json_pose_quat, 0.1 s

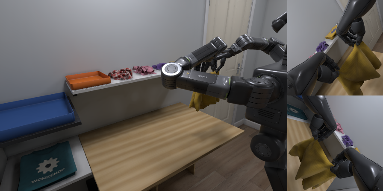R 388 -70 1255, 21 0 -98, 85 49 18, 0, tips 17 38 124, 22 54 126, 4 52 127, -13 47 122, -28 48 109. L 389 61 1255, 20 -1 -98, -89 42 -19, 0, tips 15 -40 123, 22 -53 126, 4 -50 126, -13 -47 122, -27 -49 109. Base. Camera -259 877 1493, 80 -48 -35, -53 -85 -5
{"right": {"position": [0.388, -0.070, 1.255], "rotation": [0.089, 0.502, 0.859, 0.052], "gripper": 0.000, "thumb": [0.017, 0.038, 0.124], "index": [0.022, 0.054, 0.126], "middle": [0.004, 0.052, 0.127], "ring": [-0.013, 0.047, 0.122], "little": [-0.028, 0.048, 0.109]}, "left": {"position": [0.389, 0.061, 1.255], "rotation": [0.085, -0.538, 0.837, -0.058], "gripper": 0.000, "thumb": [0.015, -0.040, 0.123], "index": [0.022, -0.053, 0.126], "middle": [0.004, -0.050, 0.126], "ring": [-0.013, -0.047, 0.122], "little": [-0.027, -0.049, 0.109]}, "base": [0.000, 0.000, 0.000]}

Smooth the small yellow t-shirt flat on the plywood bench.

{"right": {"position": [0.358, -0.070, 1.213], "rotation": [0.029, 0.504, 0.863, 0.017], "thumb": [0.017, 0.057, 0.117], "index": [0.020, 0.042, 0.122], "middle": [0.005, 0.045, 0.123], "ring": [-0.013, 0.048, 0.122]}, "left": {"position": [0.359, 0.062, 1.213], "rotation": [0.030, -0.540, 0.841, -0.022], "thumb": [0.017, -0.054, 0.118], "index": [0.020, -0.042, 0.121], "middle": [0.004, -0.045, 0.123]}}
